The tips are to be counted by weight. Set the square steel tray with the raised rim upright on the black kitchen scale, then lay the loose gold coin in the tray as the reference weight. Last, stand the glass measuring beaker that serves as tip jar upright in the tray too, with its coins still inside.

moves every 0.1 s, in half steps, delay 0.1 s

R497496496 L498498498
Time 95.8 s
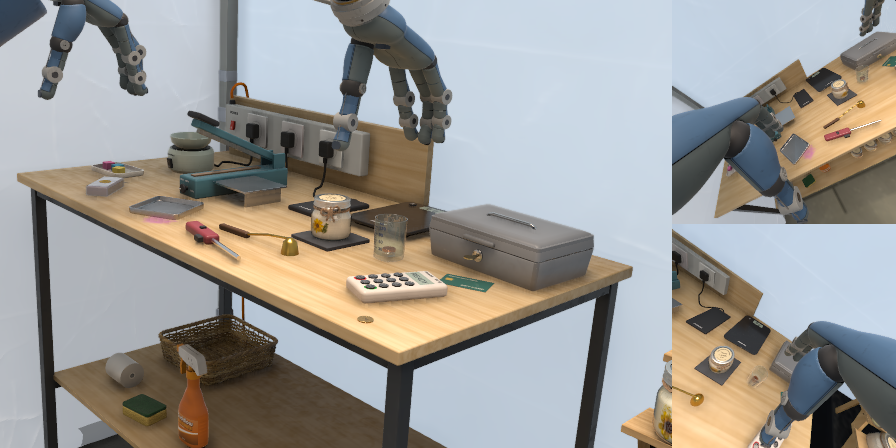C516 R521555590500600500571500570154t526483696i537667699m507668700r478668694e487450462 L389547635500600500429500430153t527517696i537333698m507332700r478331694e354413531

R498502498 L498502498
R498514498e504530511 L498514498e511522512
R500532498e504548511 L500530498e510540510
R499550496e504564511 L499550496e509556513
R499562496e505570513 L500562498e508560519
R498558498e504568511 L498558498e508560517
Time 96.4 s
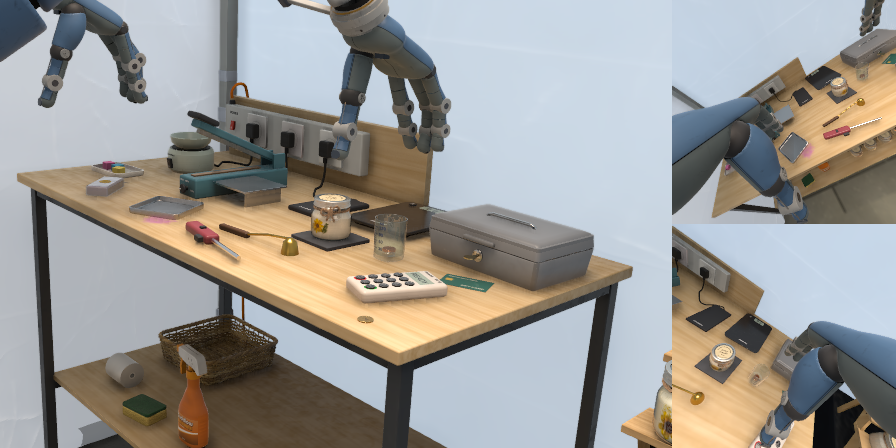C516 R521562590500600500571500570154t526483696i537667699m507668700r478668694e487457462 L389553635500600500429500430153t527517696i537333698m507332700r478331694e354420532

R498554498e504566511 L498554498e509560514
R498548498e504566509 L498548498e508558511
R497548496e504566509 L497550496e508558511
R499550496e504566509 L499550496e510560510
R499546496e504564509 L500546498e510560508
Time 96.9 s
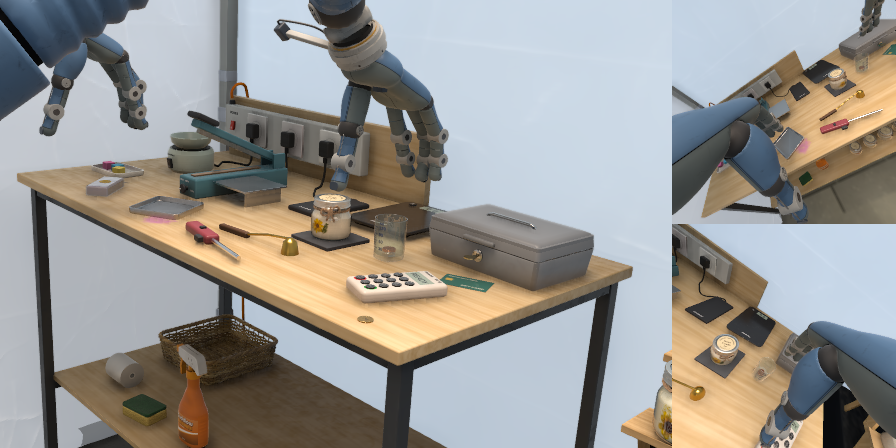C516 R521574590500600500571500570154t526483696i537667699m507668700r478668694e488469462 L388566635500600500429500430153t527517696i537333698m507332700r478331694e354431532

R500536498e504560507 L500534498e510558500
L498518498e511540502
hold
hold
hold
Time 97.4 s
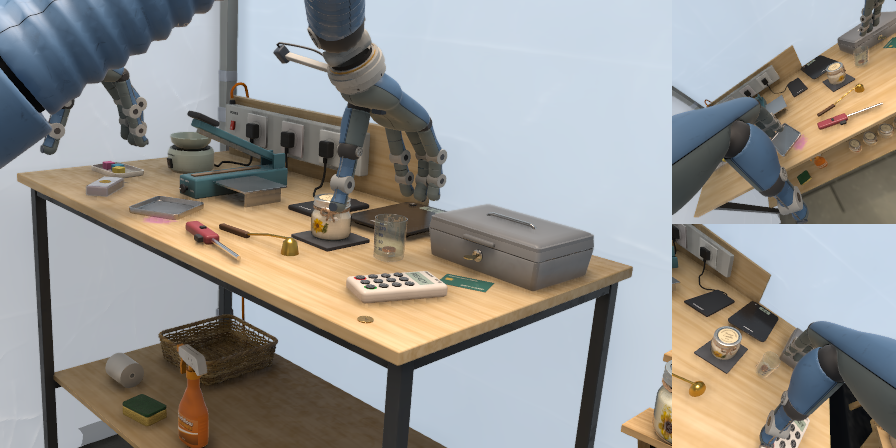C516 R521580590500600500571500570154t526483696i537667699m507668700r478668694e487475462 L389572635500600500429500430153t527517696i537333698m507332700r478331694e354438531

L500500498
hold
hold
Li498500500m500510500r500502500
Li495500500m500541492r500531500
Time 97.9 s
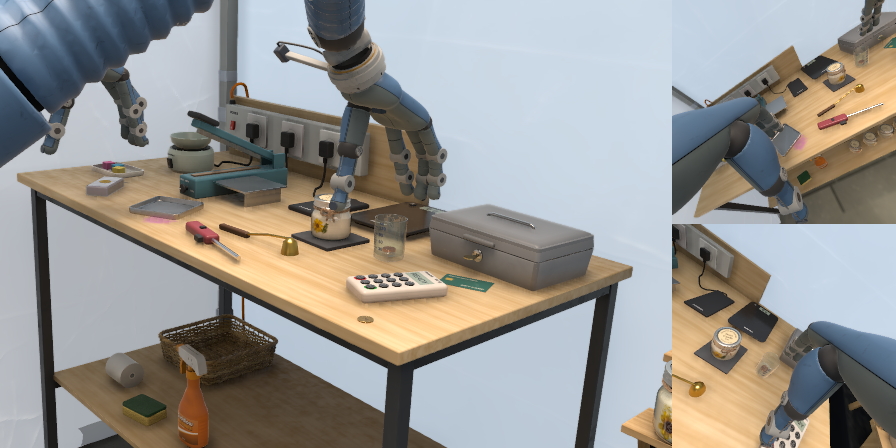C516 R521580590500600500571500570154t526483696i537667699m507668700r478668694e487475462 L389572635500600500429500430153t527517696i537333698m507333700r478332694e355438531

Li492500499m501579463r501581479
Li492500499m503580430r503596432
Lm504546440r503561419
Lm502514468r502518442
Lm501504489r501502483
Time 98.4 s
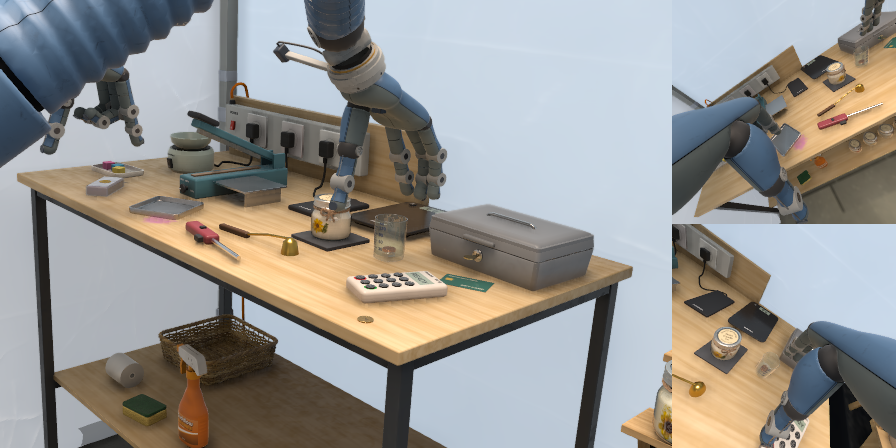C516 R521580590500600500571500570154t526483696i537667699m507668700r478668694e487475462 L389572635500600500429500430109t527518696i527337699m510428630r481436619e355438531

Lm500501492r501500494
hold
Le484494524
Lm500500499e460484533
Le441478541
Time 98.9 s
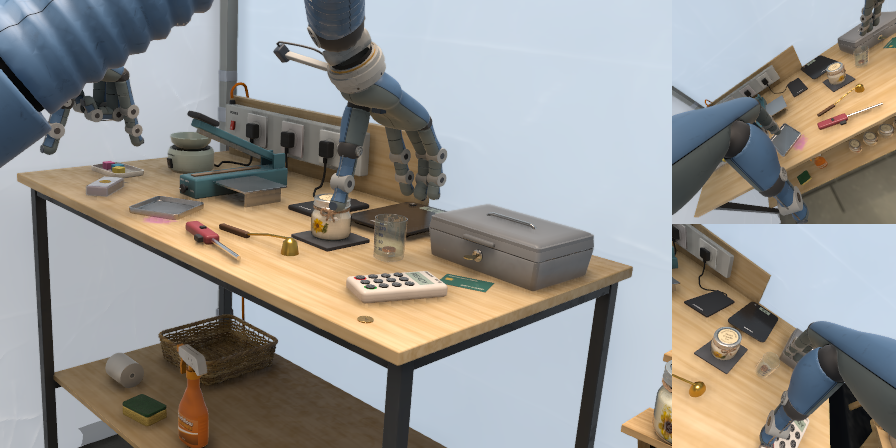C516 R521580590500600500571500570154t526483696i537667699m507668700r478668694e487475462 L389572635500600500429500430109t527518696i527337699m510430620r482436607e351437533

Le436478544
Le436482546
Le438484545
Le442488545
Le446492544
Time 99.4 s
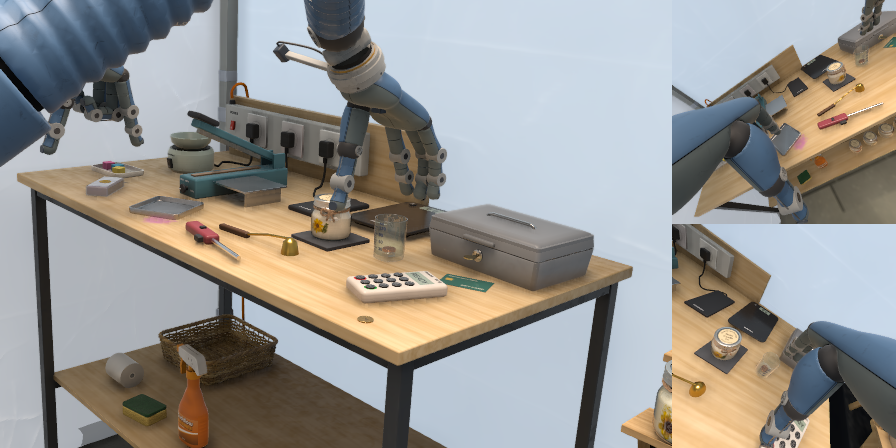C516 R521580590500600500571500570154t526483696i537667699m507668700r478668694e487475462 L388572635500600500429499430108t527518696i527337699m511430620r482436607e339432538

L500496498502502500500t500495501i500505501e454496542
L505500503505508503500e475502540
L512502510509514506500t500495501
L520508518514524509500t500495502
L527512523519530512500t500489503i499500500m500500496r500499496
